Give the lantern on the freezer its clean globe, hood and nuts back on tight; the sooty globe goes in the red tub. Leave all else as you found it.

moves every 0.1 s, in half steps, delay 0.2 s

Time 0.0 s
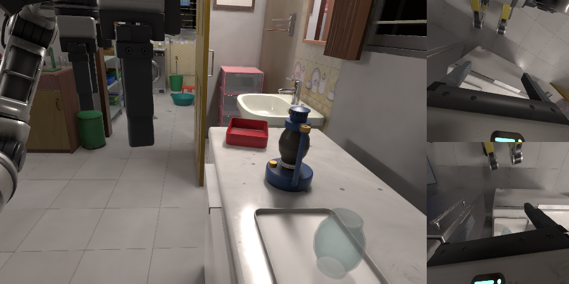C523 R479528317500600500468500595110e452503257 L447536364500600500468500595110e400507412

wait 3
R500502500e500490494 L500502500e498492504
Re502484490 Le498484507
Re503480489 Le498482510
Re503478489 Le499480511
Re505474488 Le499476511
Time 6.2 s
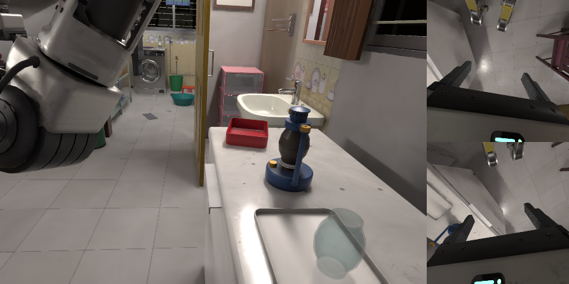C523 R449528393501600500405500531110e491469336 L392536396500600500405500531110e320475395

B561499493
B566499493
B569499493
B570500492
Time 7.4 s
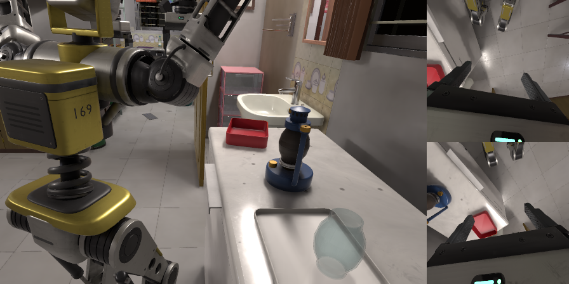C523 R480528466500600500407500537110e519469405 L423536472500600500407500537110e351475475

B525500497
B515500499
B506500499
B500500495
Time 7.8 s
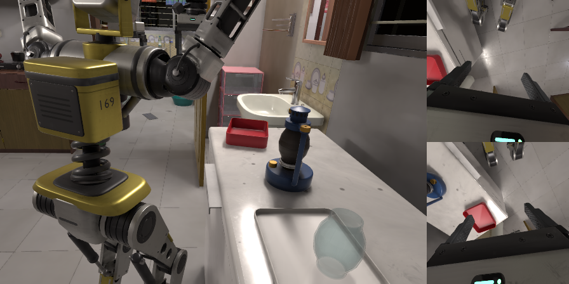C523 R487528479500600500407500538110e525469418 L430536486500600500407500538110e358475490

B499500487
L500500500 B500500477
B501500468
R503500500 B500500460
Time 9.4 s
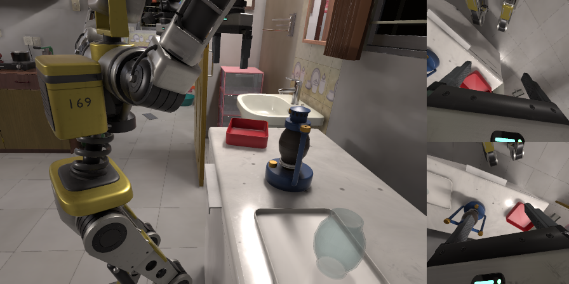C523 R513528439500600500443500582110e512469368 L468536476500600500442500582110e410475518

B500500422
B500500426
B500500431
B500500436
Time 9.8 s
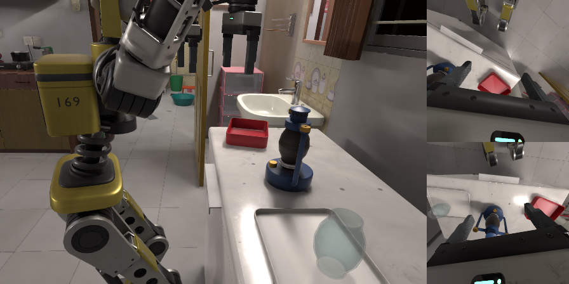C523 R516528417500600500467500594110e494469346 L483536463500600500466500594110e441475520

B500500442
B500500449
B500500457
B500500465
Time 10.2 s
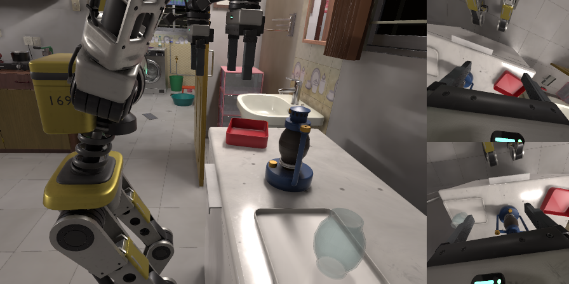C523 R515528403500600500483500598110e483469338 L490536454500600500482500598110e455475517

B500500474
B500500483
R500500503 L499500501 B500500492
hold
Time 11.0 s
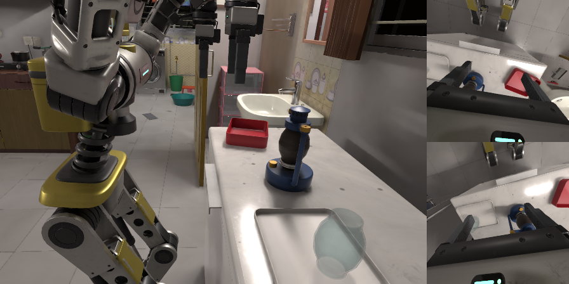C523 R512528393500600500495500600110e473469332 L494536447500600500495500600110e467475514

R520508504500518500460e527514497 Le508506503
R529510506500534500460e537520496
R532512506500552500472e543526497 L503500500500498500460
R532512506500572500500e538524501 L510502499500488500460e513506499
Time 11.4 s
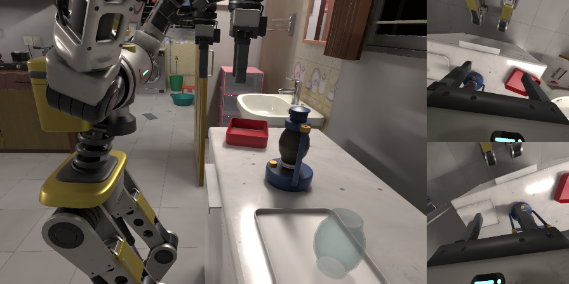C523 R515529393500600500504500600056e476470332 L494536447500600500495500600110e467476514

R534512508501588499500e532518506 L523504498500472500460e524510497
R536512508500600500500e520506514 L547508496500448500472e524502484
R535514506500606500500e516502518 L567510494500424500500e519488470
R535514506500608500500e510498520 L583510493500406500500e519482459
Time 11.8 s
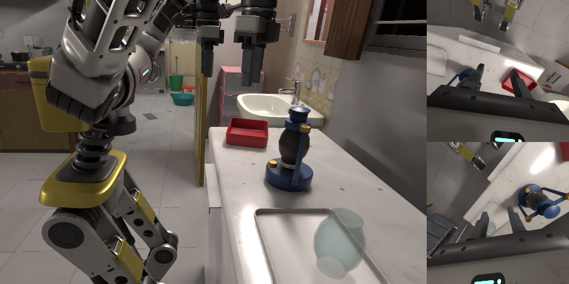C523 R522532395500600500557500582042e484475332 L497536446500600500480500598044e470477514

R535514506500610500500e513500521 L588510494500398500500e532494461
R534512508500610500500e516506518 L591514494500394500500e538500458
R534512508500608500500e515504519 L591514494500392500500e534496451
R535512506500608500500e517506517 L591512491500392497500e539504454
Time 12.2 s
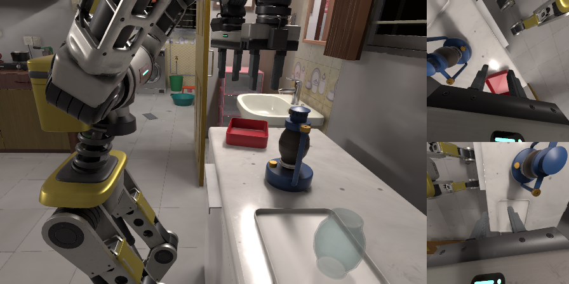C523 R529534396500600500599500517042e488475337 L515539445500600500422500562042e476475506

R534512508500608500500e517506519 L591512491500394497500e544510453
R534514508500608500500e516508518 L591514494500394500500e549520456
R534512508500608500500e516508518 L590512492500394500500e552530459
R535512506499608499500e519512518 L590512492500394497500e556542463
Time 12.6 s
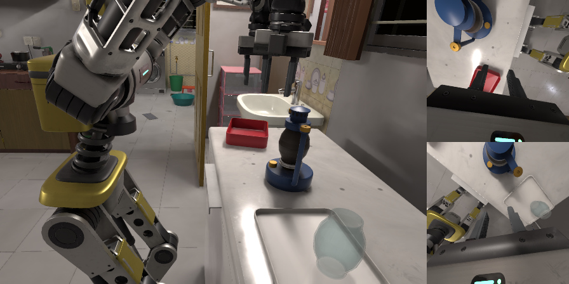C523 R537537397499600500581500441042e491476341 L534541443500600500401500488042e484476496

R535512506499610499500e520514517 L590514492500394497500e553542458
R535512506500610500500e523518514 L583514493500400500500e548544457
R534512508500608500500e520514517 L568512492500412500500e541538458
R534514508500608500500e519514518 L544516495501436499500e524526473
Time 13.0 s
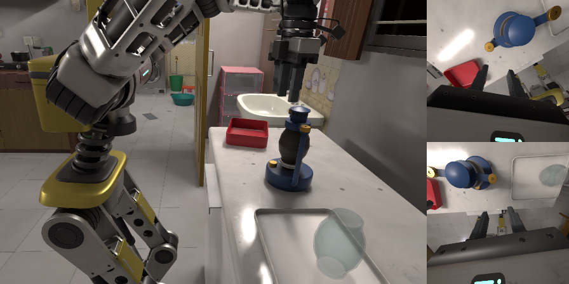C523 R544540399500600500514500401042e496479345 L553544442500600500438500422042e496484487

R534512508500608500500e522520515 L521518500500460497500e513516491
R532512506500604500500e520520517 L506512500499480499500e504510502
R534512508500596500500e520520517
R534514508500580500500 L500500500
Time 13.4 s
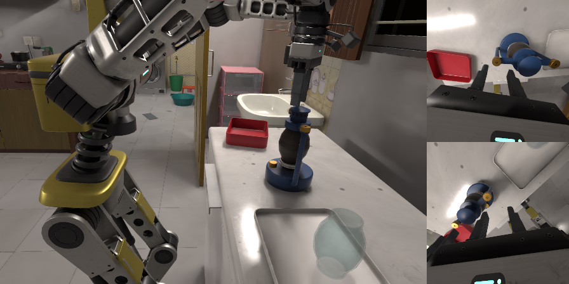C523 R552543400500600500432500426042e501484350 L562548441500600500476500403042e502491481

R532516506500564500500e517518519
R522518504500544500500e515522508
R511520501500526500500e511516501
R503512500500512500500e504506499
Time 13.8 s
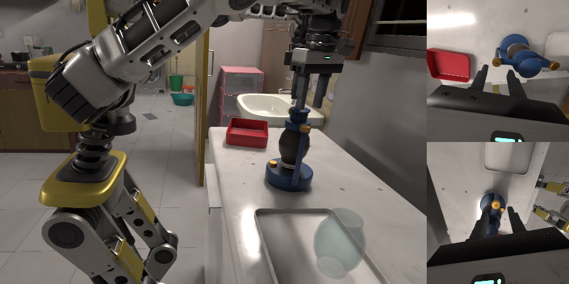C523 R559546402499600500406499467042e506488353 L562548441500600500476500403042e502491481

hold
hold
hold
hold
R500510500500502500500 L501510501
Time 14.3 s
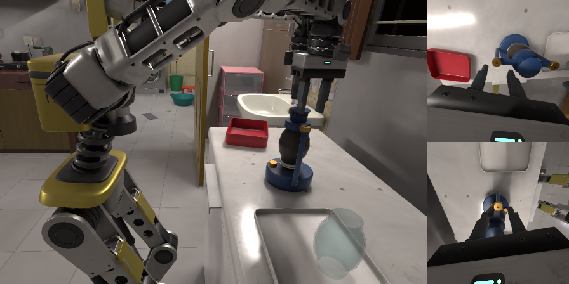C523 R559548402499600500404499472042e506489353 L562548441500600500476500403042e502490481

R499522501500504500500 L504520502
R497538503500504500500 L505538503
R497546503500506500500 L505548503
R497542503500506500500 L503544503500498500500
R499530501 L501528501
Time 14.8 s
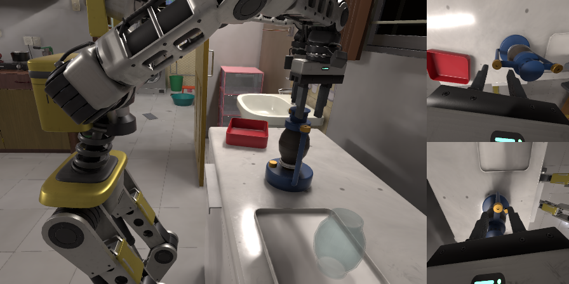C523 R559553402500600500403500474042e507490353 L562554441500600500476500403042e504493482

R500514500500502500500 L500514500
L500504500e504508504
R500500500
hold
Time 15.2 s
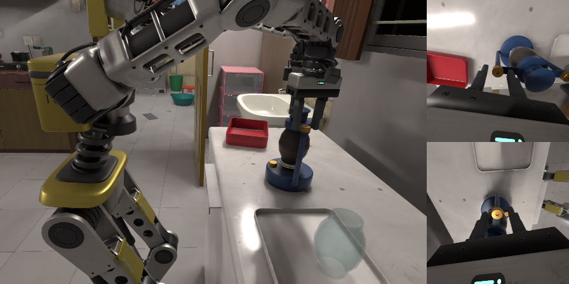C523 R558559402499600500403499477042e508492352 L563559441500600500477500403042e504495483

R500498500500496500460 L499500499500496500460
R500498500500478500460 L500500500500478500460
R500500500500456500477 L500500500500456500460e500500500
R500500500501428499500 L500498500500428500500
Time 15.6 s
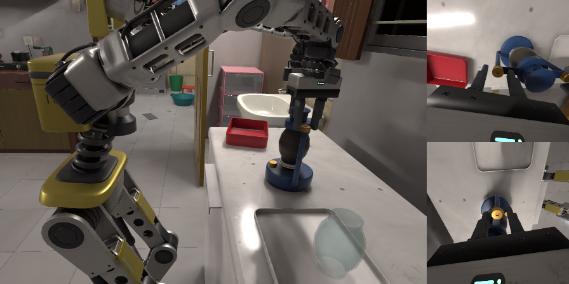C523 R558559402499600500403499474023e508492352 L563559441500600500480500402026e505495483

R500500500501406499500 L500498500500406500500e500498497
R500500500500396500500 L500498500500396500500e501502501
R500500500500394500500 L500498500500394500500
R500500500501394499500 L500498500501394501500e503504500
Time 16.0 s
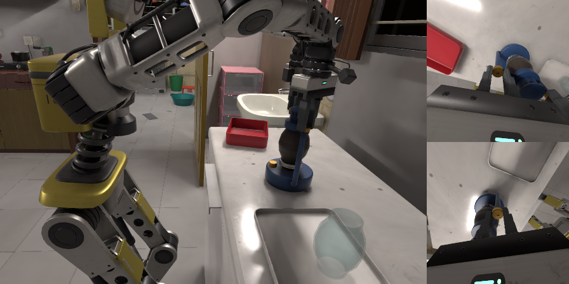C523 R558559402500600500425500433022e509494350 L563559441500600500526500404024e504495483

R500500500501394499500 L500498500501394501500
R500500500501394499500 L500500500500394500500e503502500
R500500500501394499500 L500498500501394501500
R500500500501394499500 L500498500500394500500
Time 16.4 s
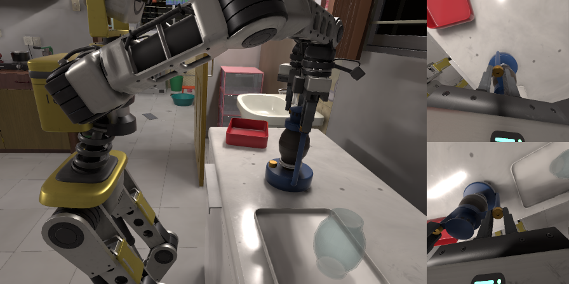C523 R558559402500600500504500400022e511499348 L563559441500600500591500458024e505495483

R500500500501398499500e503510495 L500498500500398500500
R500500500500416500500 L500498500500416500500
R500500500500444500512 L500498500500442500511
R500500500500492500500 L500498500500490500500
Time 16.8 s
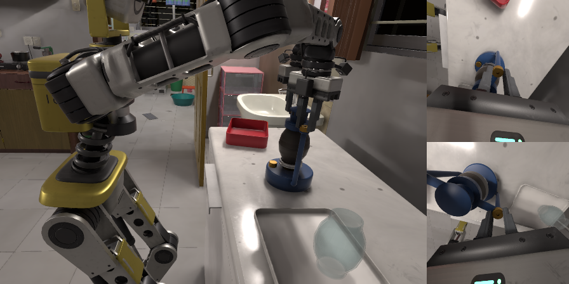C523 R558559402500600500565500424022e512501347 L563559441500600500597500524024e504493482

R500500500500540500500 L500500500500540500500
R499500501500582500500 L500502500501582501500
R500500500500608500500 L500502500501608501500
R500500500500620500500e491478508 L500502500500620500500
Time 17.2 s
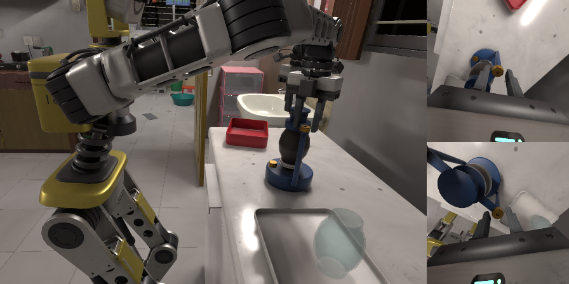C523 R559559402500600500572500431034e512502347 L563558441500600500594500534035e503493481

R500500500500622500500 L499500501500622500500
R500500500500622500500 L499500501500622500500
R500500500500622500500 L500500500500622500500
R500500500500622500500 L500500500500622500500
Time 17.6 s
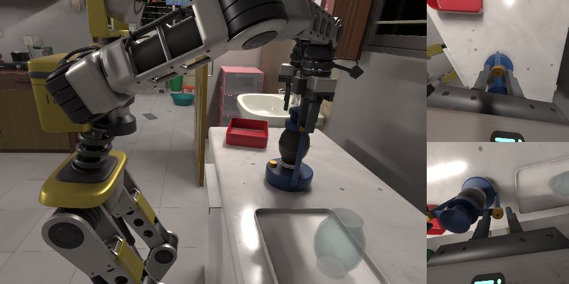C523 R558559402500600500497500400034e511498348 L563559441500600500588500453035e505497484

R500500500500622500500e489476515 L500500500500622500500
R500500500500622500500 L500502500500622500500
R500498500500622500500e492486509 L500500500500622500500e504510504
R500500500501622501500 L500500500500622500500
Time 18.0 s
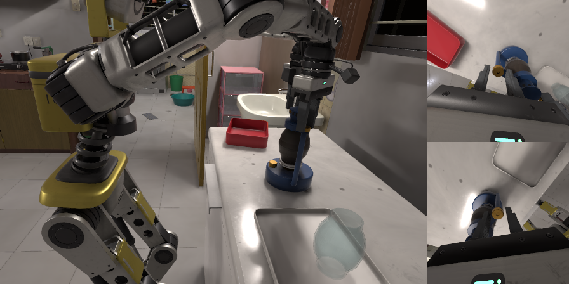C523 R558559402500600500420500440034e509494351 L563559441500600500519500402035e507501487

R500500500500618500500 L501500499500618500500
R500500500500596500500 L501500501500598500500
R499500501500566500466 L499500501500566500465
R500500500500514500500 L499500499500514500500
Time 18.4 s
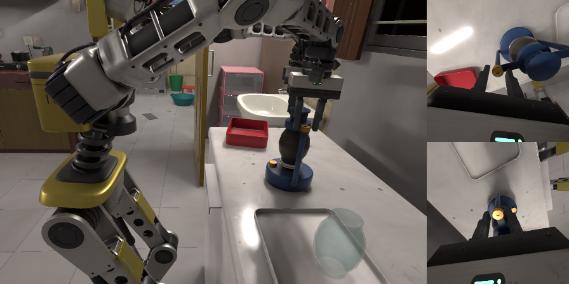C523 R559559402500600500403500524034e507490353 L563559441500600500436500423035e508504488

R500500500500462500500 L501500499500462500500
R500500500500418500500 L501500499500418500500
R500500500500392500500 L501500499500390500500e493482493
R500500500500380500500 L500500500500380500500
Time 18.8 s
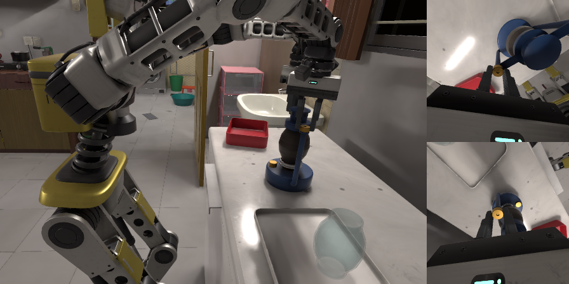C523 R558559402500600500407500538023e507490354 L563559441500600500425500434024e508504488

R500500500500378500500 L500500500500378500500
R500500500500378500500 L500500500500378500500
R500500500500378500500 L500500500500376500500
R500500500500378500500 L501500501500376500500
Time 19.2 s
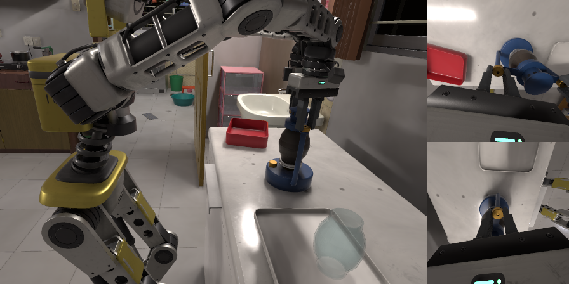C523 R558559402500600500410500457023e509494350 L563559441500600500498500400024e507501487

R500500500500378500500 L501500501500378500500e492480488
R500500500500378500500 L501500501500378500500
R500500500500378500500 L501500501500378500500
R500500500500378500500 L500500503500378500500
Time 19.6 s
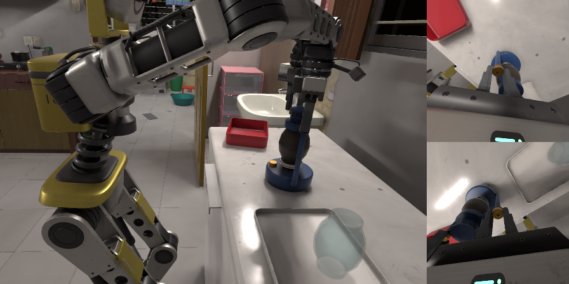C523 R558559402500600500477500403023e511499348 L563559441500600500577500437024e506498485

R500500500500382500500e503512495 L500500503500382500500
R500500500500402500500 L499500501500402500500
R500500500500432500512 L499500501500434500510
R500500500500486500500 L499500501500486500500
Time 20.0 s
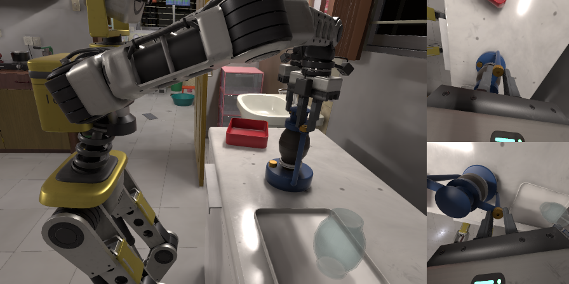C523 R558559402500600500561500421023e513503346 L563559441500600500598500520024e504494482

R500500500500538500500 L500500500500538500500
R500500500500582500500 L500500500500582500500
R500500500500608500500 L500502500500608500500
R500500500500620500500e493478507 L500502500500620500500e505512509
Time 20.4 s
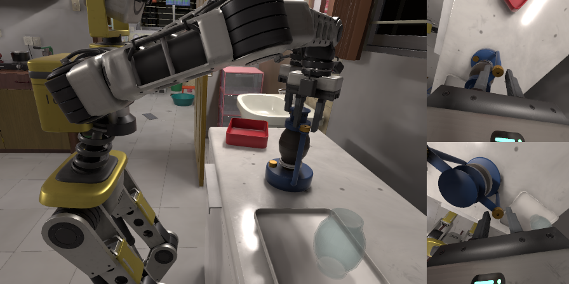C523 R558558402500600500573500431035e513503346 L563558441500600500594500534034e504494482

R500500500500622500500 L500500500500622500500
R500500500500622500500 L500498500500622500500
R499500501500622500500 L500500500501622499500
R500500500500622500500 L500500500501622499500
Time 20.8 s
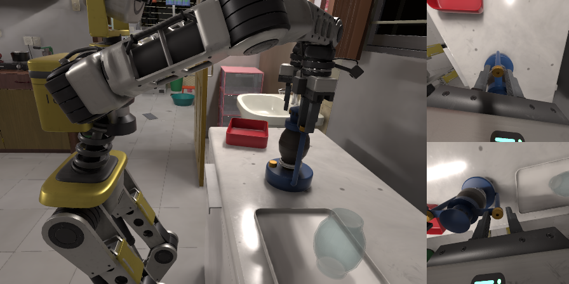C523 R559558402500600500497500400035e512500347 L563559441500600500588500453034e505497484

R500500500500622500500e489478512 L500500500500622500500
R500500500500622500500 L500500500500622500500
R501500501500622500500 L501500501500622500500
R500500500501622501500 L500500500500622500500
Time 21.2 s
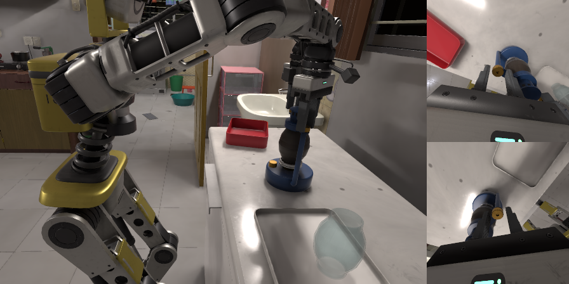C523 R558559402500600500414500449035e509495350 L563559441500600500508500400034e507502487

R500500500501618501500 L500502500500618500500e504508504
R500500500500598500500 L500502500500598500500
R500500500500566500465 L500500500500566500466
R500500500500512500500 L500500500500512500500
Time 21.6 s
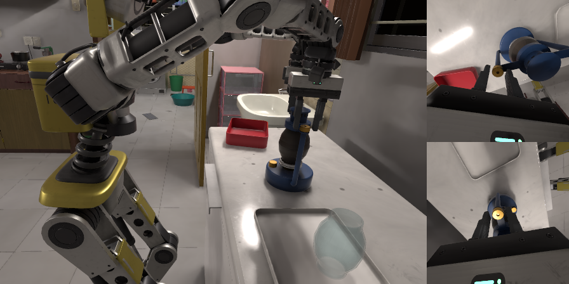C523 R559559402500600500405500532035e508491353 L563559441500600500429500430034e508504488

R500500500500462500500 L500500500500462500500
R500500500500418500500 L500500500500418500500
R500500500500392500500 L500500500500392500500
R500500500500380500500 L500500500500380500500
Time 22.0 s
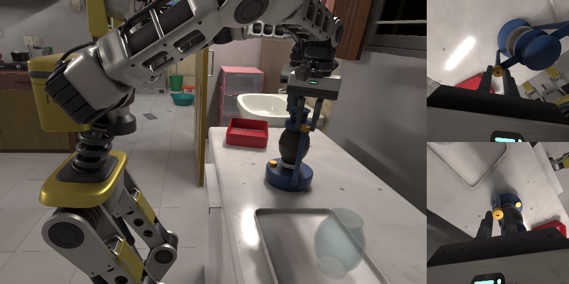C523 R558559402500600500407500538024e508491352 L563559441500600500425500434023e508504488

R500500500500378500500e508516491 L500500500500378500500e493482490
R500500500500378500500 L500500500500378500500
R500500500500378500500 L500500500500378500500
R500500500500378500500 L500500500500378500500
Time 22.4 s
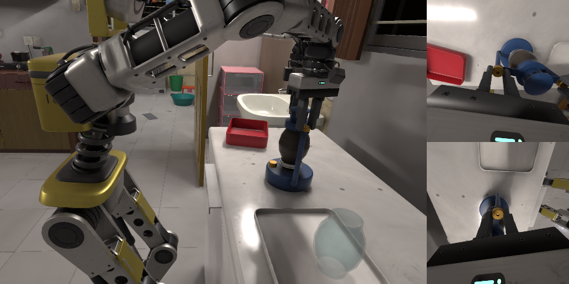C523 R559559402500600500410500456024e510495350 L563559441500600500499500400023e507501487

R500500500500378500500 L500500500500378500500
R500500500501378499500 L500500500500378500500
R500500500501378499500 L500500500500378500500e491478487
R500500500500378500500 L500500500500378500500
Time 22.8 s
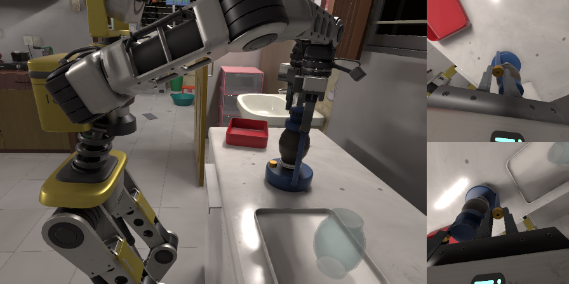C523 R559559402500600500478500402024e512500348 L563559441500600500577500437023e506498485

R500500500500382500500 L500500500500382500500
R500500500500404500500e502508496 L500500500500402500500
R499500499500430500500 L500500500500430500500
R500500500500462500500 L500500500500462500500
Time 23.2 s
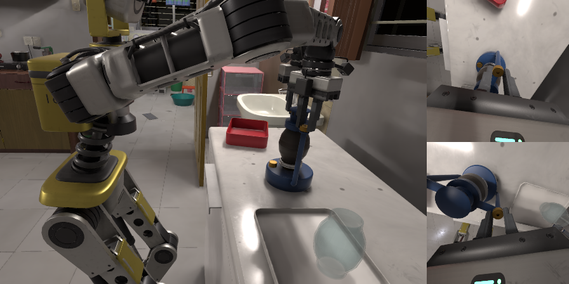C523 R559558402500600500568500427024e513504346 L563559441500600500596500529023e504493482

R500500500500486500500
hold
L500500500500500500500
R499500499500504500511 L500500500500504500511
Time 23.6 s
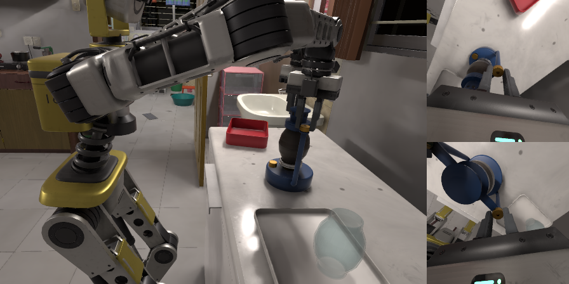C523 R559558402500600500584500445024e513504346 L563559441500600500586500551023e504493481

R499500499500526500500 L500500500500524500500
R500500500500552500500 L500500500500552500500
R500500500500584500500 L499500501500584500500
R500500500500608500500 L500500500500608500500
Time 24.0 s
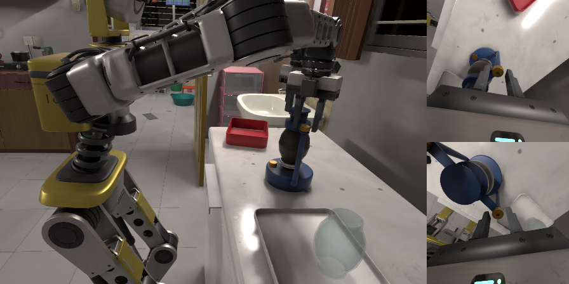C523 R558558402500600500576500435035e513504346 L563558441500600500592500540034e504494482

R500500500500618500500e493480507 L500500500500620500500
R500500500500620500500 L500500500500622500500
R500500500500622500500 L500500500500622500500
R500500500500622500500 L500500500500622500500e504512507
